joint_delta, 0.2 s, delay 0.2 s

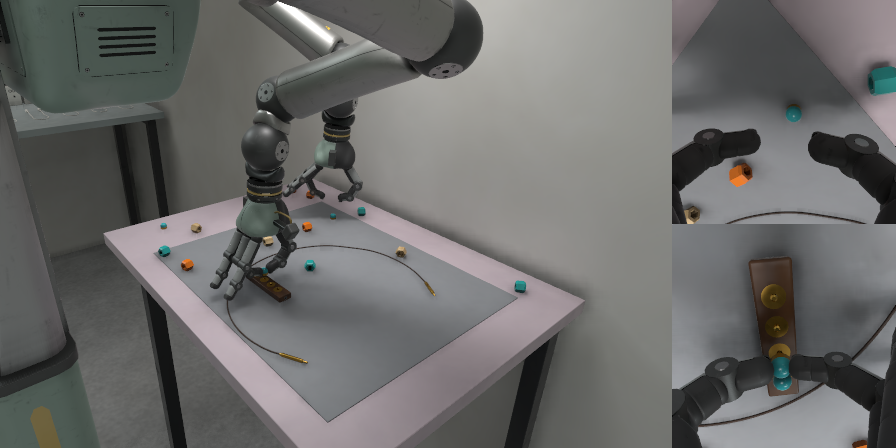R joints 73 8 -118 114 -67 -24 13, 267 -20 26, -7 0 -100, -100 -1 7, 8, tips 0 -16 129, 23 83 144, 0 10 130, -23 83 144. L joints 87 13 -126 75 -58 8 -76, 555 130 47, -5 5 -100, 65 -76 -7, 29, tips 0 25 129, 23 -103 129, 0 -22 130, -23 -102 129. Torso joints 890. Base. Camera -137 -668 487, 60 67 -43, 75 -66 2

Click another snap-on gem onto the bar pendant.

R488498492483512492484492t500505498i500504496m500492496r500504496 L500500500500500500500499t500500500i500500500m500500500r500500500 B500500500
